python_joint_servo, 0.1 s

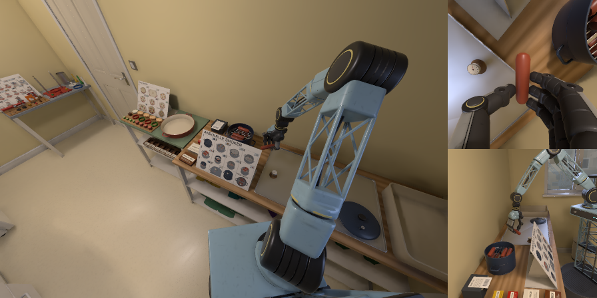R joints 35 39 18 106 -15 32 -14, 692 -232 169, 10 2 -99, 99 10 10, 23, tips 0 -25 175, 30 22 178, 0 22 178, -30 19 177. Torso joints 603. Base. Camera 18 193 933, 66 -9 -74, -13 -99 0
arm.servo_j([0.610, 0.684, 0.309, 1.847, -0.267, 0.559, -0.251])
arm.gripper.move(0.023)
arm.move_thumb(0.000, -0.025, 0.175)
arm.move_index(0.030, 0.022, 0.178)
arm.move_middle(0.000, 0.022, 0.178)
arm.move_ring(-0.030, 0.019, 0.177)
torso.move(0.603)
base.move(0.000, 0.000, 0.000)

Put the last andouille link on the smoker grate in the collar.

arm.servo_j([0.481, 0.698, 0.249, 1.771, -0.239, 0.575, -0.032])
arm.gripper.move(0.008)
arm.move_thumb(0.000, -0.018, 0.173)
arm.move_index(0.030, 0.018, 0.177)
arm.move_middle(0.000, 0.017, 0.177)
arm.move_ring(-0.030, 0.017, 0.177)
